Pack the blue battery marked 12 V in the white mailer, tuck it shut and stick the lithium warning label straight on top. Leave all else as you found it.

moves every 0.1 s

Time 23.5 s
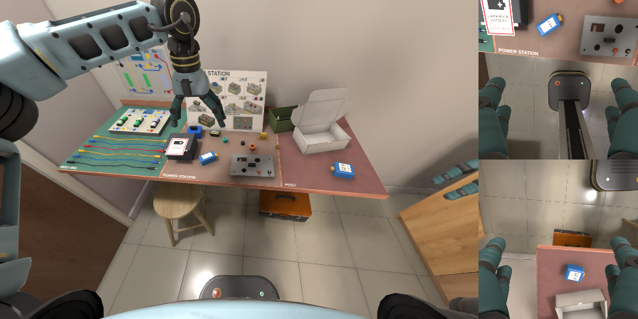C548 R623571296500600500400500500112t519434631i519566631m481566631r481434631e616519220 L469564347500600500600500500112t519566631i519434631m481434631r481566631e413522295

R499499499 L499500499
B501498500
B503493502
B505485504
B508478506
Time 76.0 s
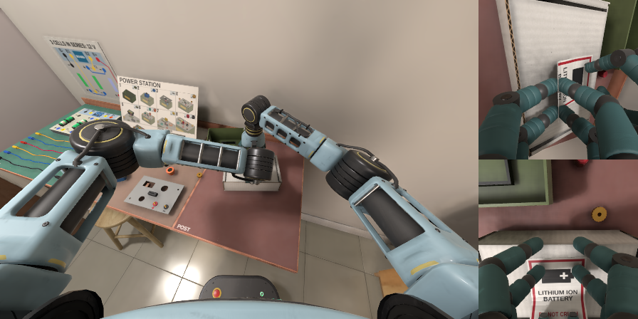C548 R509619361500600507600500500032t518476631i519524631m481524631r481476631e562570302 L509615340501584555500445584000t519505630i519494629m481495630r481506631e434553305

Lt500496498i500504498m500505498r500493497
Lt500501500i500499500m500499500r500501500
Lt500503500i500497500m500497500r500503500
Lt500505500i500495500m500495500r500505500
Lt500517500i500482501m500482500r500518499
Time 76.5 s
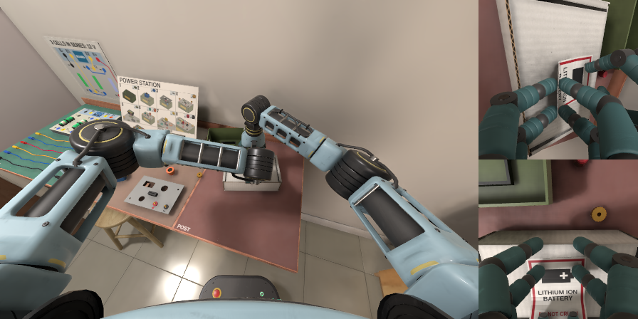C548 R509619361500600507600500500032t518476631i519524631m481524631r481476631e562570302 L509615340501584555500445584001t519508630i519491629m481493630r481509631e434553305

Rr500500501 Lm500480500r500515500
Lt500511500i500489501m500480499
Lm500485499
Rm500500501r500499501
R501503499 L501499497t500500501
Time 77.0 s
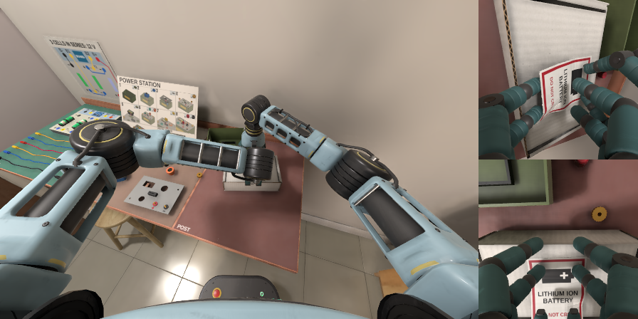C548 R509619361500600506600500500032t518476631i519524631m481524631r481477631e562570302 L509616340501584555499445584030t519523630i519477631m481474630r481523631e434553305

hold
Lm500500501
Lm500506501
Lm500508501
hold
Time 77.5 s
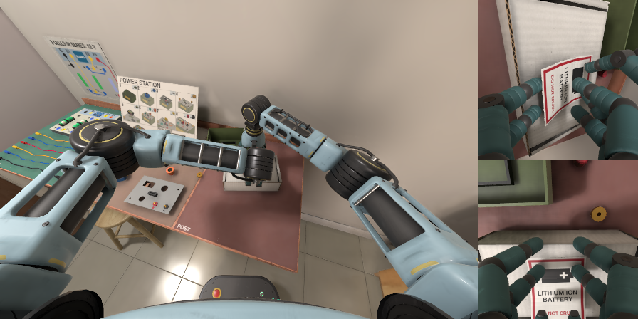C548 R509619361500600507600500500032t518476631i519524631m481524631r481476631e562570302 L509615340501584555500445584030t519523631i519477631m481473631r481523631e434553305

Rr500499500
Lm500502500
hold
Rm500501500 L501500500
hold
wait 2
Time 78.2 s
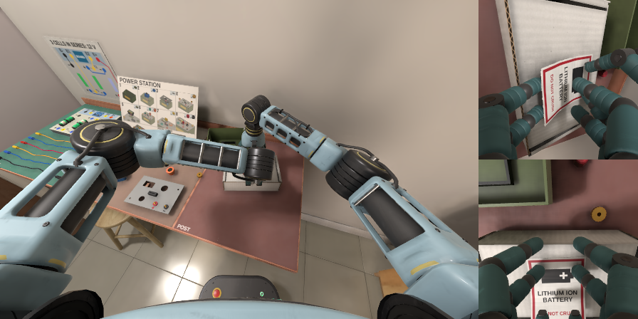C548 R509619361500600507600500500032t518476631i519524631m481524631r481476631e562570302 L510615340501584555500445584030t519523631i519477631m481477631r481523631e434553305

Rm500502501 L500498494t500506499i500494500m500495500r500505499
L499495487t500507499i500493500m500493500r500507499
L495489478t500506500r500506500
R500502499 L488483473499500500500
R500498499e501496501 L472478474496500501500e472485497
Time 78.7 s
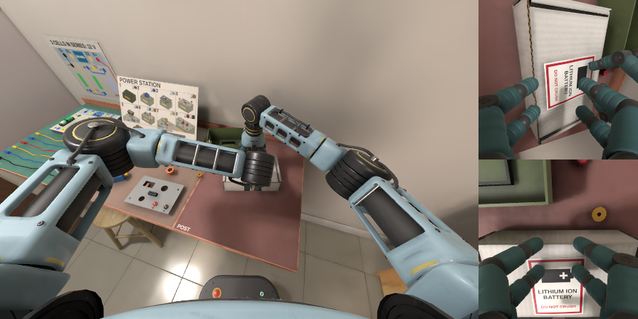C548 R509619361500600507600500500032t518476631i519524631m481524631r481476631e562570302 L507612333502584554500446584043t519530631i519470631m481470631r481530631e432552305

R500493497 L456475478493500501500
R500490490 L441473484490500501500
R500490483m500501500r500501500 L433473487488500501500
R500494476m500499500r500501500 L431473489488499501500
R500501475m500499499 L434475491488499501500
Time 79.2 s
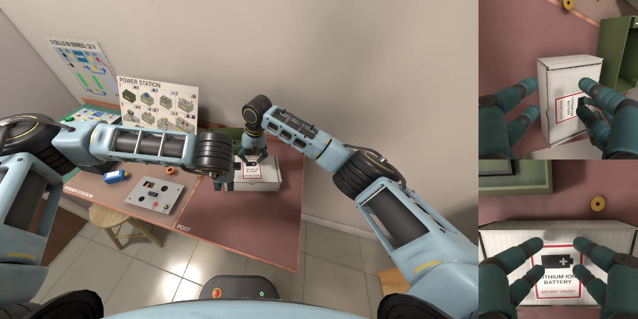C548 R509616356500600507600500500032t518476631i519524631m481525632r481476631e566570301 L484601327501591542500458591044t519530631i519470631m481470631r481530631e410546299

R500509481 L446479493490499501500
R501514490 L460485495492500501500
R501513496 L476491497
R501507499 L489495498497500501500
R501499498
